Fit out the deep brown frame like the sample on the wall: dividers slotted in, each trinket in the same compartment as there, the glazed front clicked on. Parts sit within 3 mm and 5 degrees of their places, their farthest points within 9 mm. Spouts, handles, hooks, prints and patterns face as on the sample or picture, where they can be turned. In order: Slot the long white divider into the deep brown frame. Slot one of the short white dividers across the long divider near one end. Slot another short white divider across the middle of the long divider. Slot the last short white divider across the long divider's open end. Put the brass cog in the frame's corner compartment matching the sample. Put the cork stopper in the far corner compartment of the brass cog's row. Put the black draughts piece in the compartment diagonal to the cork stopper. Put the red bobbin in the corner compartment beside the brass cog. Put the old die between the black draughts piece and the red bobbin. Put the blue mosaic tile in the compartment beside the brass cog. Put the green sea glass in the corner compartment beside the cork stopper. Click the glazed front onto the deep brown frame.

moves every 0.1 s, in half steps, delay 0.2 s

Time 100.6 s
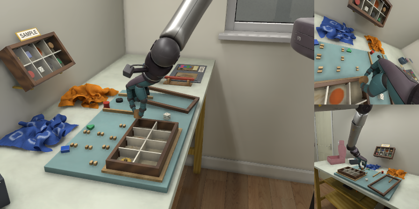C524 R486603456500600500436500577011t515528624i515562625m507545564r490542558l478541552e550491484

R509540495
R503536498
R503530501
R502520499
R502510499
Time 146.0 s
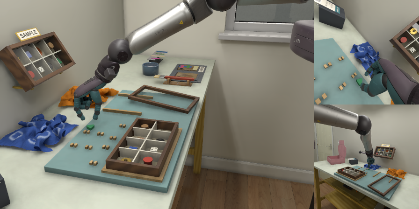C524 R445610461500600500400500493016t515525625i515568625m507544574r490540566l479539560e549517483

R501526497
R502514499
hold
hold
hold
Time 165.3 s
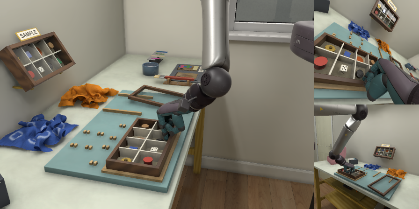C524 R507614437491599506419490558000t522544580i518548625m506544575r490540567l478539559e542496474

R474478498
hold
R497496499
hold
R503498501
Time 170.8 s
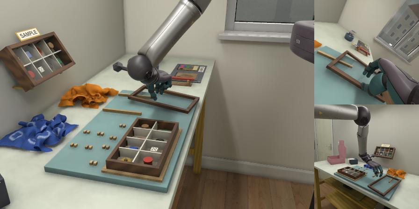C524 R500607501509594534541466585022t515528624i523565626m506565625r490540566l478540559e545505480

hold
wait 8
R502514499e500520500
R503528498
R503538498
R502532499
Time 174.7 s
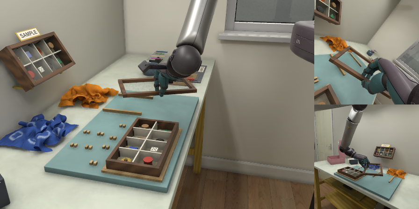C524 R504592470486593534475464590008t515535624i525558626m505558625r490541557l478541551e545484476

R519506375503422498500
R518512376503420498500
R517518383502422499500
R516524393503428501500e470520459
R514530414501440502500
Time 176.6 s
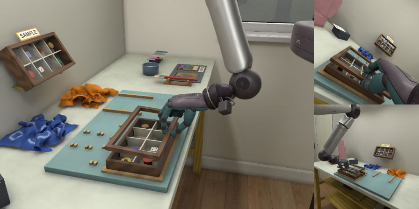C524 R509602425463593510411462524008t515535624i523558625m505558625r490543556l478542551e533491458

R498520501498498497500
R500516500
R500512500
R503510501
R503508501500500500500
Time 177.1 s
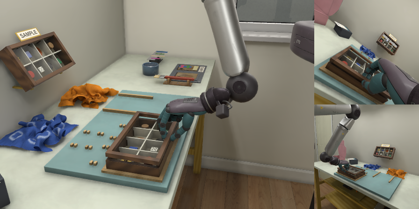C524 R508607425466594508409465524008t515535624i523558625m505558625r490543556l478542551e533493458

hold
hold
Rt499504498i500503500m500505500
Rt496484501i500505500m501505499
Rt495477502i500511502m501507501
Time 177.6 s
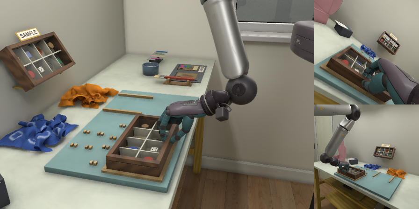C524 R508608425466594508409465524008t515536624i523558626m505559625r490543556l478542551e532494458

Rt494473502i500511502m501511503
Rt495477499i499511501m500511503
Rt497481498i499511500m499511502
Rt498485498i498511500m498511502
Rt499489498i499511500m499511501
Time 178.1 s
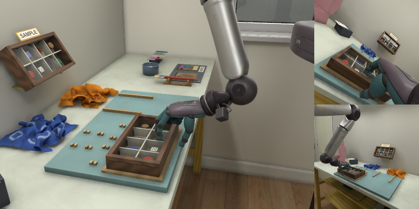C524 R508608425466594508409465524054t507504625i522574627m506573628r490543556l478542551e532495458

Rt499489497i499511499m499511501
Rt499491497i500511499m499511500
Ri500511499m499512500
Ri500511498m500512499
Ri500511497m500510498
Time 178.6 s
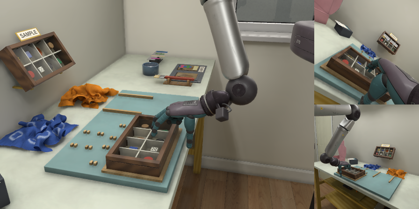C524 R508608425466594508409465524092t505486621i521593627m504592629r490543556l478542551e532495458

R500498500499500498500i501511497m500509498
R490494503498500492500i501508498m500509498
R477486508496500484500i500507498m500509498
R454478516494500469500i500506497m500508497
R437472522491500459500e532390500
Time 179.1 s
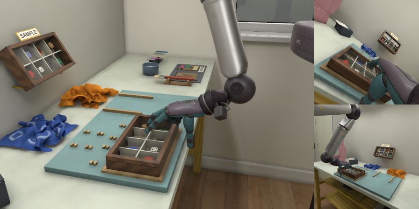C524 R507608426469595507408468524096t505484620i522610623m504608627r490543556l478542551e533493458

R429472521489500456500e531398490
R436480517490500462500e521424479
R455490509494500476500
R474500503496500489500
R489504501
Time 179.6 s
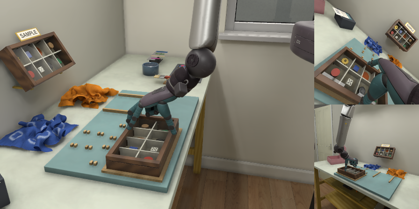C524 R495604430497600502403496525096t505484620i522611622m504615624r490543556l478542551e538474458

hold
hold
R503500501
hold
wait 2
R502506499
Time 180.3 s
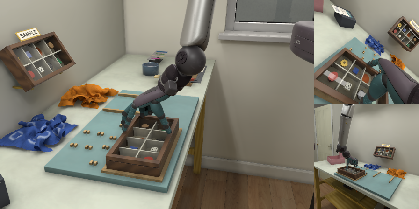C524 R492604430500600500403500525096t505484620i522611622m504615624r490543556l478542551e538472456

R502514499500502500500
R500522500
R500524500
R503526501i500505498
R503532501t503500501
R504536500t505502502
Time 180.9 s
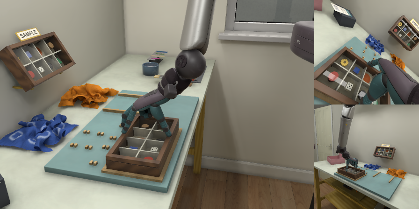C524 R492607430499600501404499526096t505483620i522611622m504615623r490543556l478542551e537475456

R505538502t508504503i501504498
Rt509508504i501503499
R507534501t509510505i501500500
R506524499t506508504i500498501
R506516499
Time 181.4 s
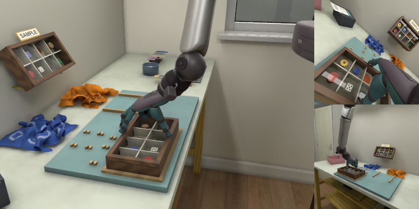C524 R492607430498600502404497526096t504480619i522617619m504613623r490543556l478542551e536476455

R508510498
R509506500
R511504499496500497500
R510502497
R508500498t504502501
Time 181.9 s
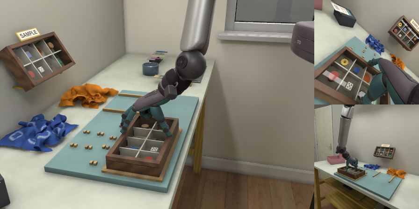C524 R492607430499600502403499526096t506484620i522615620m504616623r490543556l478542551e537474455

R506496499
R503490498t502500500m500498501
R502484499
R500486500m500499501
hold
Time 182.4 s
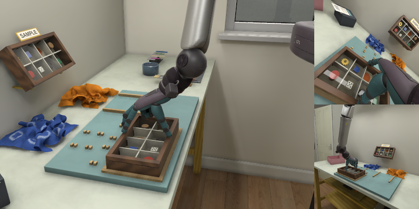C524 R493606430500600500403500526096t509486621i522615620m504618623r490543556l478542551e537473455

hold
hold
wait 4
R501486502t506508503i501487505m502485501r500497510l501498509
R503468501499500503500e514476504
R505440502501500511500t505508502i501487503e526456510
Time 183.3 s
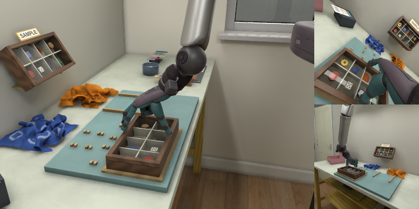C524 R493604430500600500403500526096t509486621i522614621m504616624r490543557l478541551e538471455

R512418500502500520500m500495500l500500502e537450521
R516404500501500531500t501503501i500498500m500498500
R520404498501500538500t500511503i500495502m500494501r500501498l500500498
R520414498502500540500t500500501i500498501m500498501r501500500l501500500
R518430499502500536500t500506501i500494500m500494500r500500498l501500499
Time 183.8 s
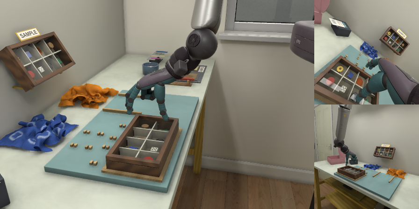C524 R494589430487599501404487526088t515496625i524599625m506600625r490540566l478539560e544463458

R513450499501500527500t500515501i499491500m500491499r500500497l500500497
R509468500499500519500t500521501i499490501m500489499l500500497
R506484499500500512500t500489497i500507499m500506500r500500502l500500502
Ri501511499r500500502l500499503
R502498499r500500502l500500502
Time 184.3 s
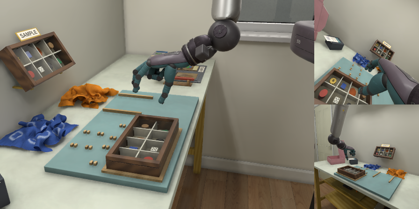C524 R496576430465594502410466526057t515516627i523587627m506588625r490540562l479539556e549458462

Rt500494499r500500501l500500501
hold
Rr500500501
hold
hold
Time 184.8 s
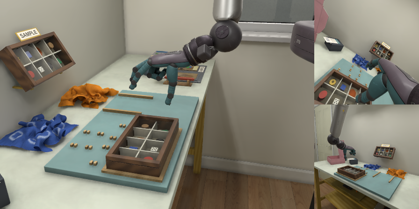C524 R496576430464593502410465526088t515495624i524598626m506598625r490540566l478539560e549459462

hold
hold
hold
hold
hold
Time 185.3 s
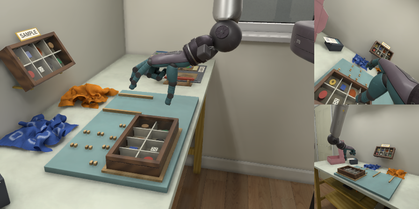C524 R496576430464593502410465526088t515496624i524598626m506598625r490540566l478539560e549459462

done
